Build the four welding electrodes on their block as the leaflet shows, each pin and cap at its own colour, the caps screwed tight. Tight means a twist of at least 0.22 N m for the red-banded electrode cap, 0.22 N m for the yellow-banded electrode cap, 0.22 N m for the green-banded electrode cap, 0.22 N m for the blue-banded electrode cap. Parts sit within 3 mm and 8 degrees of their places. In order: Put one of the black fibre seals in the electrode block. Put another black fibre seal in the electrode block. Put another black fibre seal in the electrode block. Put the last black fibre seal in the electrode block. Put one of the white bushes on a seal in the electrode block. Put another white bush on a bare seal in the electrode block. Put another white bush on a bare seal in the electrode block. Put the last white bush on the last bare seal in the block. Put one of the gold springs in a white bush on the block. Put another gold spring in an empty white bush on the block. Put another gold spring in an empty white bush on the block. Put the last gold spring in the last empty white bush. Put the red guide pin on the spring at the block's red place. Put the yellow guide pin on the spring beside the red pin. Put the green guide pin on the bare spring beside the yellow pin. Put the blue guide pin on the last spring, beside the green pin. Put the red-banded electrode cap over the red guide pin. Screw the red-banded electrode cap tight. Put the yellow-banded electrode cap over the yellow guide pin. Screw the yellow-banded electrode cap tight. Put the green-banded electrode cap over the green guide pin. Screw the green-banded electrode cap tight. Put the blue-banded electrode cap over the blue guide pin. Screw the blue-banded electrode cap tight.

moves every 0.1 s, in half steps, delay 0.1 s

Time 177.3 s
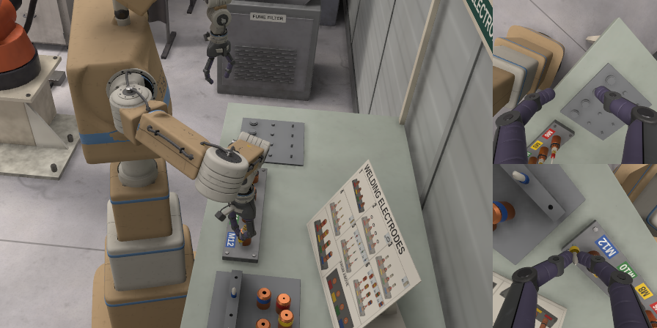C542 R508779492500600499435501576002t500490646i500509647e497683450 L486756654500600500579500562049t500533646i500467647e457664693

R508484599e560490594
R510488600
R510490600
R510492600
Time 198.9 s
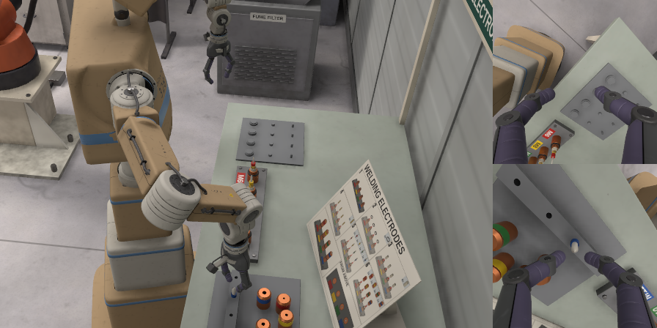C542 R505789459500600500435500576023t500480647i500520647e472686432 L486756654500600500579500562049t500533646i500467647e457664694

R496528502
R496522502
R498514501t500506499i500494499
R498508501
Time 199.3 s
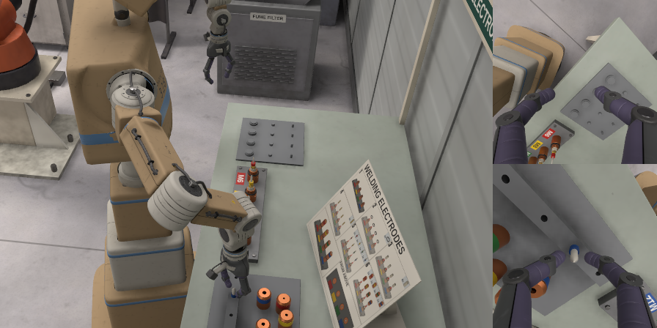C542 R505796459500600500435500576023t500480647i500520647e475688433 L486756654500600500579500562049t500533646i500467647e457664694

Rt500506500i500494500
R498500501t500505500i500495500
Rt500504500i500495500
Rt500505500i500494500
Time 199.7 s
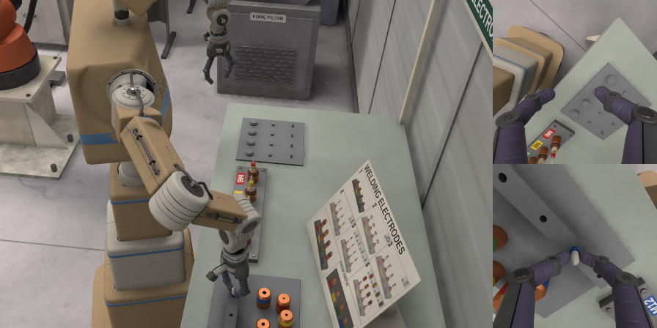C542 R505797459500600500435500576009t500487646i500513647e475688433 L486756654500600500579500562049t500533646i500467647e457664694

Rt500501500i500498500
Rt500504498i500494497
Rt500505497i500491496
Rt500506497
Rt500507498i500491497
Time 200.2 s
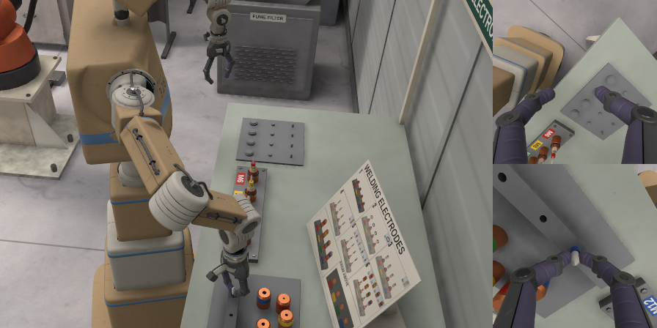C542 R505797459500600500435500576006t500489646i500511647e475688433 L486756654500600500579500562049t500533646i500467647e457664694

R496494502
R496486502
R498478501
R498466501
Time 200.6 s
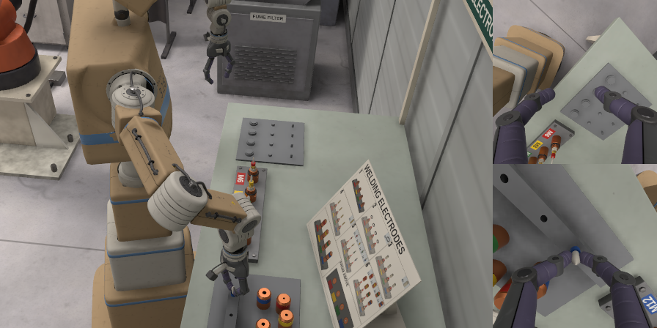C542 R505796459500600500435500576006t500490646i500512647e475688433 L486756654500600500579500562049t500533646i500467647e457664694

R499454507
R500440530
R506434559
R511448582
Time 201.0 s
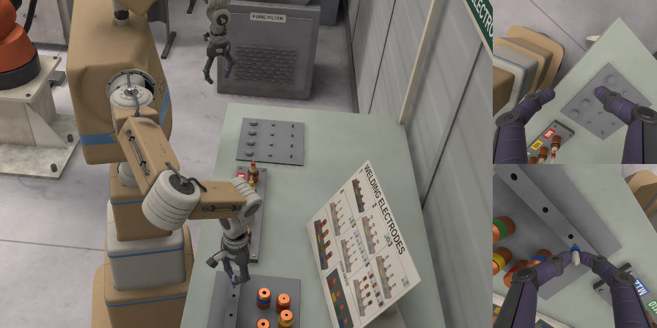C542 R505787462501600500435500576006t500490646i500512647e472686432 L486756654500600500579500562049t500533646i500467647e457664694

R513468597e580490544
R514478603e591488559
R512478604
R510478605
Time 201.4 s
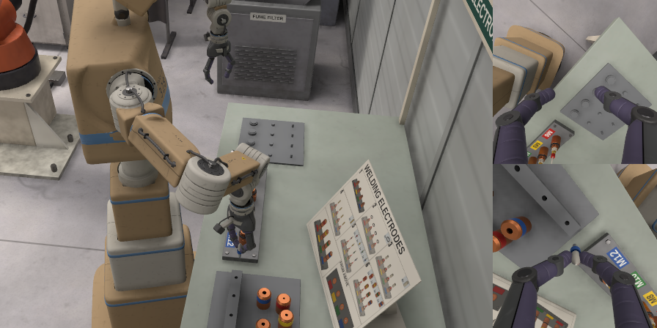C542 R508779481501600500435501576006t500490646i500512647e487683440 L486756654500600500579500562049t500533646i500467647e457664693

R509480603
R509486587
R508492569
R503500549
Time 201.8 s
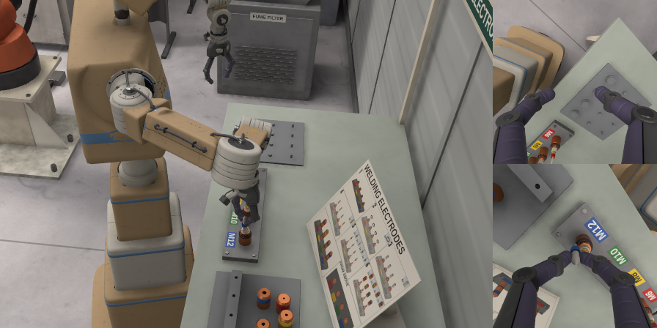C542 R511775504500600499435501576006t500490646i500512647e502682456 L486756654500600500579500562049t500533646i500467647e457664694

R503506532
R500508515
R498506505
hold
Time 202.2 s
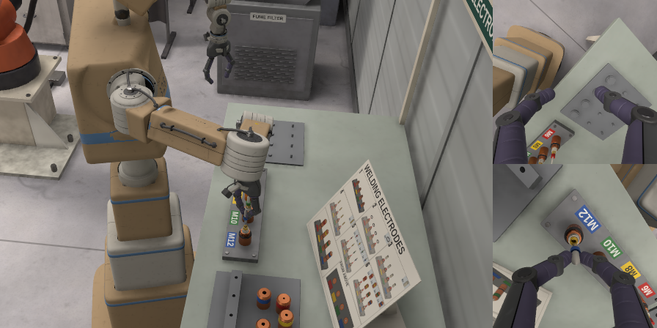C542 R512777511500600500435500576006t500490646i500512647e507683464 L486756654500600500579500562049t500533646i500467647e457664694

hold
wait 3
R497498497
hold
hold
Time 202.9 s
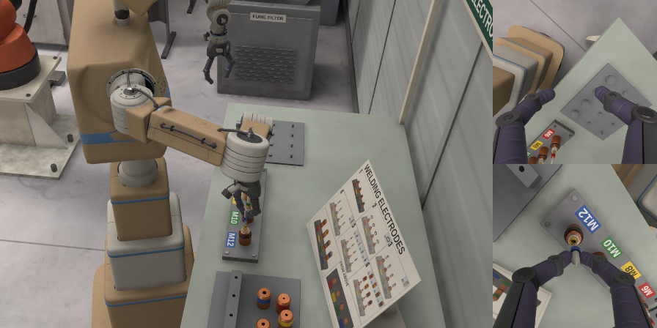C542 R512777510500600500435500576006t500490646i500512647e507684463 L486756654500600500579500562049t500533646i500467647e457664694

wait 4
R499500498
R501504497501500502500
R501506497
R497506499
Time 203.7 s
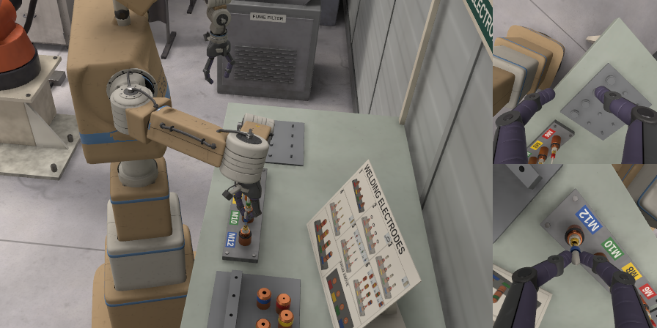C542 R512778510499600500435499576006t500490646i500512647e507684463 L486756654500600500579500562049t500533646i500467647e457664694

R498506501
R498506501
R498506501
R497508499
